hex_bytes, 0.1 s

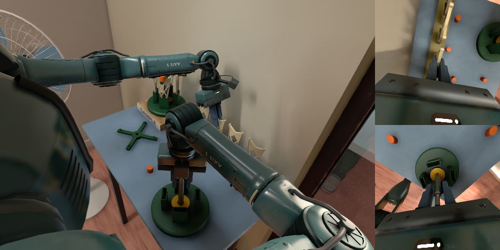R 6 503 367, 0 100 0, 100 0 -4, 25. L 124 497 616, 25 92 -31, -79 1 -61, 5. Base. Camera 1430, 3 64 77, 100 -4 0

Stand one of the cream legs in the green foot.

80180074C800800800C5B8477FF75B800800800FFF800800800
